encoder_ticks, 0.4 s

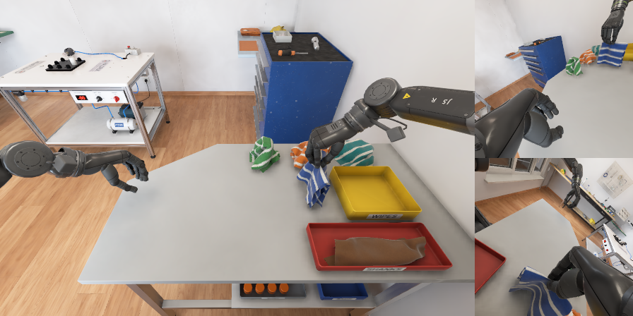R joints 111 43 -124 74 -33 63 99, 528 -231 153, 0 0 -100, 0 100 0, 0, tips 13 36 125, 17 50 125, 3 52 126, -13 47 121, -28 49 110. L joints 83 76 -89 106 109 -37 -2, 469 267 141, -5 -39 -92, -89 43 -14, 22, tips 15 -28 124, 21 -66 125, 4 -65 125, -13 -66 122, -27 -68 109. Torso joints 277. Base. Head 0 40. Camera 104 0 573, 73 0 -68, 0 -100 0
3316,2542,639,2886,1677,2769,3179,0,13,36,125,17,50,125,3,52,126,-13,47,121,-28,49,110,2998,2912,1038,3257,3286,1622,2028,22,15,-28,124,21,-66,125,4,-65,125,-13,-66,122,-27,-68,109,277,0,0,2048,2049,2502

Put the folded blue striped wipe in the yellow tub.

3292,2585,646,2811,1674,2845,3100,0,17,62,115,20,37,120,4,46,123,-13,47,121,-28,50,110,2998,2912,1038,3257,3285,1622,2028,22,15,-28,124,21,-66,125,4,-65,125,-13,-65,122,-28,-68,109,277,0,0,2048,2049,2502
